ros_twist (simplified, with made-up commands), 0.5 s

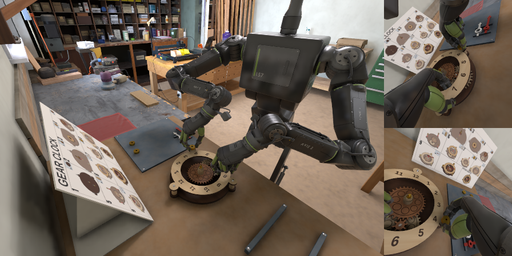R 456 -116 910, 0 1 -100, 83 -56 0, 17, tips 15 34 124, 24 66 125, 6 65 125, -10 43 56, -22 42 51. L 467 47 895, 2 -1 -100, -63 78 -2, 26, tips 16 -27 125, 23 -67 125, 6 -68 125, -10 -43 56, -22 -42 51. Base. Camera 886 252 1362, -63 -55 -54, -67 75 2

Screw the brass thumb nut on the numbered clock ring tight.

right_twist: {linear: {x: -0.001, y: 0.000, z: -0.001}, angular: {x: -0.01, y: 0.00, z: -0.20}}
right_gripper: {position: 0.026}
right_thumb: {thumb_x: -0.005, thumb_y: -0.042, thumb_z: 0.011}
right_index: {index_x: 0.002, index_y: 0.019, index_z: 0.002}
right_middle: {middle_x: 0.001, middle_y: 0.024, middle_z: 0.006}
right_ring: {ring_x: 0.000, ring_y: 0.000, ring_z: 0.000}
right_little: {little_x: 0.000, little_y: 0.000, little_z: 0.000}
left_twist: {linear: {x: 0.000, y: 0.001, z: 0.000}, angular: {x: 0.00, y: 0.00, z: 0.00}}
left_gripper: {position: 0.011}
left_thumb: {thumb_x: 0.000, thumb_y: 0.000, thumb_z: 0.000}
left_index: {index_x: 0.000, index_y: 0.000, index_z: 0.000}
left_middle: {middle_x: 0.000, middle_y: 0.000, middle_z: 0.000}
left_ring: {ring_x: 0.000, ring_y: 0.000, ring_z: 0.000}
left_little: {little_x: 0.000, little_y: 0.000, little_z: 0.000}
cmd_vel: {linear: {x: 0.000, y: 0.000}, angular: {z: 0.000}}
